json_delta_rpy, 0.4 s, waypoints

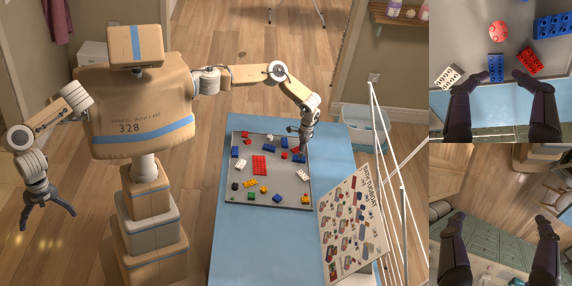R 406 -393 368, 0 0 -100, 0 100 0, 126, tips 0 -74 146, 0 74 147. L 137 725 53, 0 0 -100, -83 55 0, 40, tips 0 29 146, 0 -28 147. Base. Camera 1354 -312 1431, -68 33 -66, 40 92 5

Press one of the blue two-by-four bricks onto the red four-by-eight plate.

{"right": {"position": {"x": -0.3, "y": -0.1, "z": 0.1}, "index": {"index_x": 0.0, "index_y": -0.1, "index_z": 0.0}}, "left": {"position": {"x": 3.3, "y": -3.7, "z": -1.7}, "rotation": {"roll": 0.0, "pitch": 0.1, "yaw": -0.5}, "thumb": {"thumb_x": 0.0, "thumb_y": -0.1, "thumb_z": -0.5}, "index": {"index_x": 0.0, "index_y": -0.5, "index_z": -0.5}}}
